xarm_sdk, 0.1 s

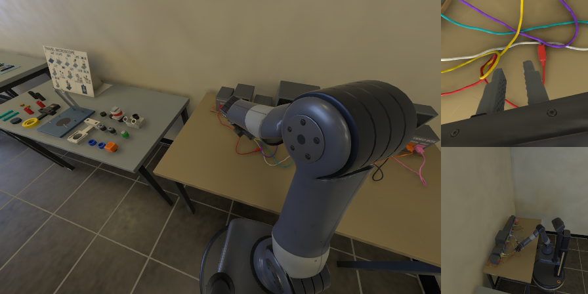R 488 189 93, 40 -31 -86, -61 -79 0, 25. Base. Camera 11 177 593, 58 19 -79, 31 -95 0
arm.set_servo_cartesian([487.6, 189.1, 92.7, -179.9, -30.2, -37.8])
arm.set_gripper_position(192)
base.move(0.0, 0.0, 0.0)

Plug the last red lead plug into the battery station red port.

arm.set_servo_cartesian([472.2, 157.1, 74.0, -180.5, -29.9, -42.9])
